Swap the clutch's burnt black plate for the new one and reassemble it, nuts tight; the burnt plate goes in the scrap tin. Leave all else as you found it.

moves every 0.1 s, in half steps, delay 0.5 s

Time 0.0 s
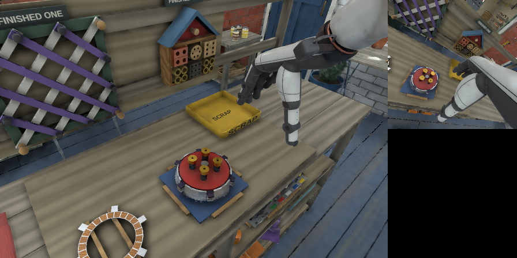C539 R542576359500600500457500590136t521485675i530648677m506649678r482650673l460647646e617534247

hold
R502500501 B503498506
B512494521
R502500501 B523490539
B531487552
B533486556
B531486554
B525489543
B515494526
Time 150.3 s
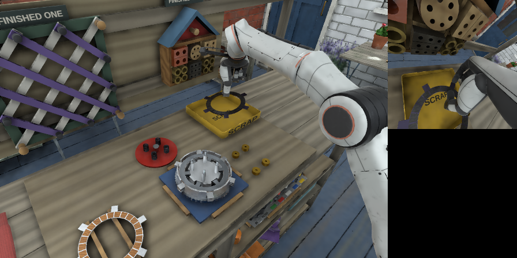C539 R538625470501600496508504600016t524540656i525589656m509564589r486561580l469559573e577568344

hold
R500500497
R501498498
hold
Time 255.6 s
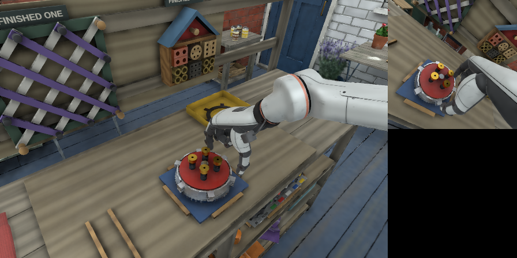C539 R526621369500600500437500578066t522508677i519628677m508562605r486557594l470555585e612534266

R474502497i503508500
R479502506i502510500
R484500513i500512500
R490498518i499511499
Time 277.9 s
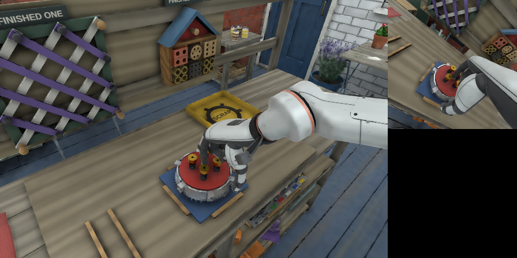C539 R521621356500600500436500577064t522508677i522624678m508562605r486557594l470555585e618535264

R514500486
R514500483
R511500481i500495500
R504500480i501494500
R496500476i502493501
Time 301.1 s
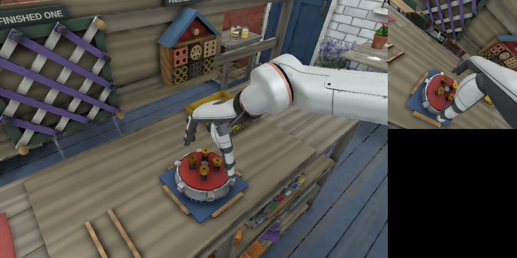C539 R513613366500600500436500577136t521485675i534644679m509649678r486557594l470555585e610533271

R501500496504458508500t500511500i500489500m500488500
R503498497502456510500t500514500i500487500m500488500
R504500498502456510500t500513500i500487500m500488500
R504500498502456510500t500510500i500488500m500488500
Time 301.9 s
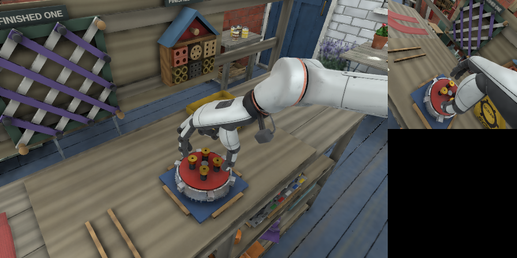C539 R512612362492600504408491537083t522517677i533620678m509622678r486557594l470555585e609533270

R501508498t500509500i500488500m500488500
Rt500509500i500495500m500494500
Rt500508500i500495500m500495500
Rt500503500m500496500
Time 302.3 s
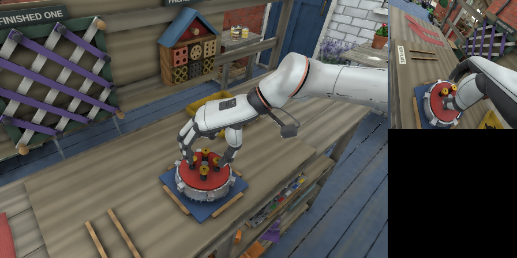C539 R512613361485599502401485509060t522526677i533606678m509608678r486557594l470555585e605532274

Rt500499500i500499500m500499500
Rt500507498i500496499m500496498r500500498l500500499
Rt500502500i500499500m500499500r500500499l501500500
R502504501t500505499i500498499m500497499r500500499l500500499
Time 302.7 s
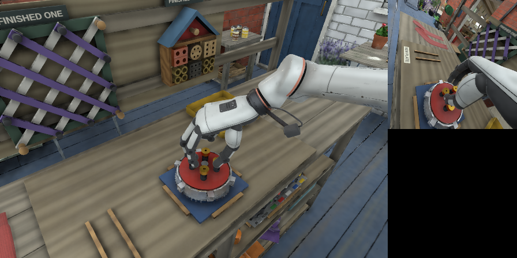C539 R512615361484599501401484504036t522538677i533594678m509596678r486557594l470555585e604532277

R502514501t500509498i499495499m500495499r500501496l501501497
R501522498t500499500i500501500m500501500r500500501l500500501
R501526498
R502524501i501504501
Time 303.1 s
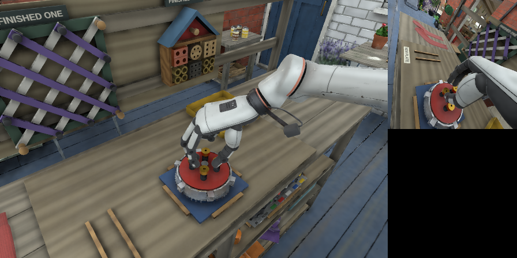C539 R512615361484599501401484504027t522543676i533590678m509591677r486557593l470555584e604532277

R502520501
R500510500
R501504498
hold
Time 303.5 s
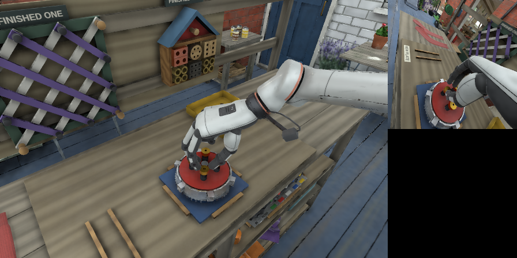C539 R512619361484599501401484504026t522544676i533590677m509591677r486557593l470555584e603532278

hold
hold
R503500500t500504500i500495500m500496500
R503502500
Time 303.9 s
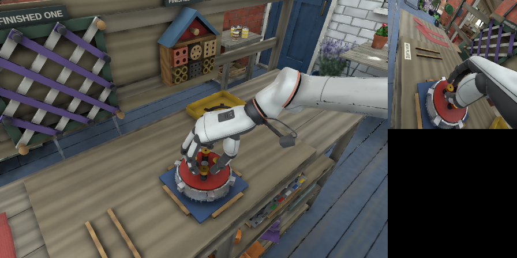C539 R512622361484599500401484504029t522541676i534592678m509592677r486557594l470555585e602532279

Ri500495500m500496500
Rt500503501i499500500m500496501
R503500497500514500500m500496501
R503500497500530500500t499500500i500501500m500495500
R501498496500542500500t500501500i500499500m500499500
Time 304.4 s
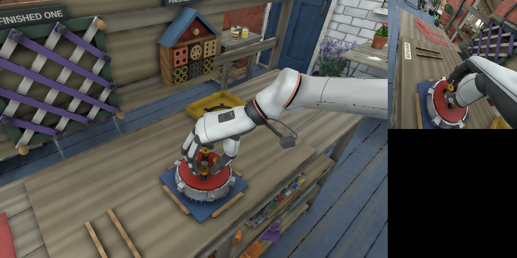C539 R512622361484599501401484504025t522543676i534589678m509590677r486557594l470555585e602532279

R501500496501548498500t502515496i499492498m500493497r500500498l501501498
R501500496501546498500t504528490i498486495m500487493r500500496l501500496
R501500498503538500500t505532488i498485495m499483492r500500496l501501496
R501500498503532500500t506535487i498485495m498481491r500500496l501501496
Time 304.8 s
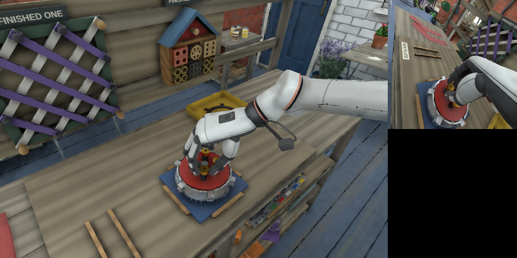C539 R512623361484599502402484515020t521546677i533589678m509586679r486557594l470555585e605532276

R502500501500496500500t508536486i497485495r500500496l501501496
Rr500500496
Rt508535486i497484494m499479490r500501496l500501497
Rm499481491r500501496l500501497
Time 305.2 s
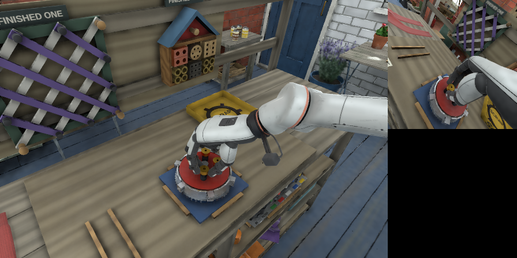C539 R512623361486599507412484545017t519548676i534585677m510587679r486557591l470556581e611533267

hold
R500500500t505529489i497487495m499484492r500500497l500500498
Rt502511497i499495499m500494498r499500500l500500501
R500498500t500499500i500501500m500501500r500500502
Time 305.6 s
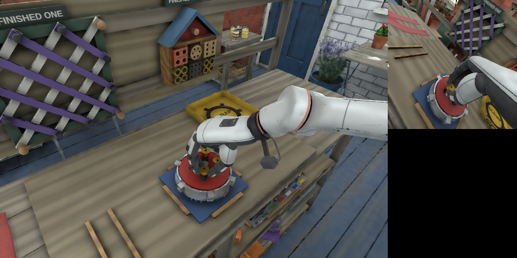C539 R512623361486599507411484543016t520548676i534586678m509586678r486557586l470557577e611533267

Rt500499500i500501500
R500496500t500499500i500501500m500502500
R502488501t500499500i500502500m500503500
R503478503498496499500t500495500i500505500m500506500r500500501l501499501
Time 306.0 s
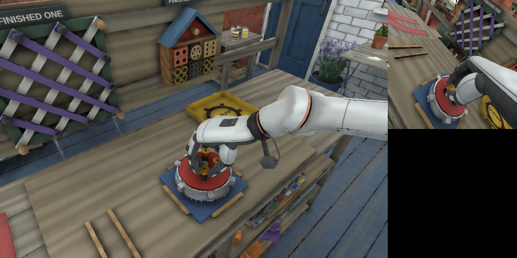C539 R512623361486599507411484543016t520548676i534586678m509586678r486557583l470558575e611533268

R508470506498488499500t501494500i500505500m500506499r500500503l500499502
R515470513500478500500t501496500i500502500m500503499r499501505l500500504
R525478523500466500500t501499500r499501505l500500504
R533488532499458502500m500499500r499501504l500500504
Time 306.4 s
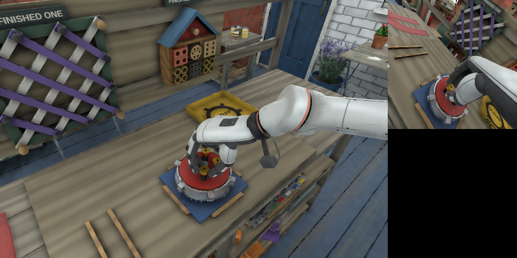C539 R512622361486599507411484543022t520545677i534589678m509588679r487557585l469558576e611533267

R534504534497456500500r500500503
R531514531497460500500l500499502
R520522519498472499500r500499502
R511526509498486499500l501499501
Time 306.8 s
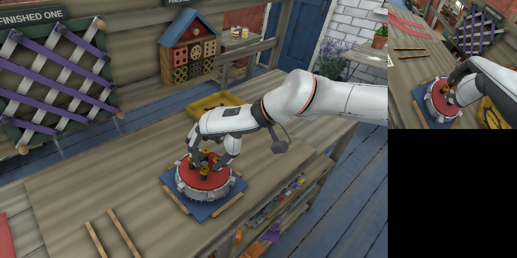C539 R515616363485599505405485528031t521540677i534592678m509593678r486558590l469557580e608533270

R504524501l501499501
R503516500
R501508498500500500500
hold
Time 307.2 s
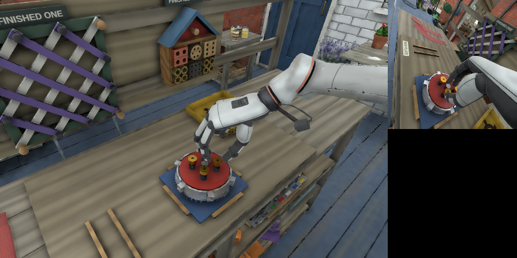C539 R521618369484599500401484501030t521541677i534592678m509592678r486558593l469556583e601532282

hold
hold
R503502500t500506500i500495500m500495500
hold
